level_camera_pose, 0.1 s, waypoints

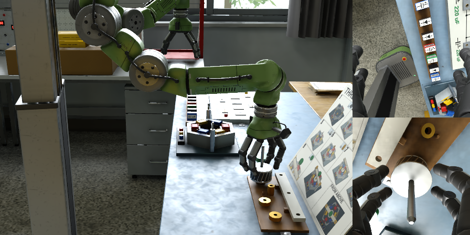R 237 515 1072, 0 100 0, -85 0 -53, 59, tips 18 -38 146, 18 38 146, -18 38 146, -18 -38 147. L 17 333 1772, 0 100 0, 95 0 -32, 126, tips 18 74 147, 18 -74 147, -18 -74 147, -18 74 147. Base. Camera 574, 0 33 94, 100 0 0
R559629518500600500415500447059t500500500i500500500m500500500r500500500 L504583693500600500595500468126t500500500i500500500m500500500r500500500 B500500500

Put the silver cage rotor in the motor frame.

R559629518500600500415500447045t500509500i500491500m500491500r500509500 B500499500
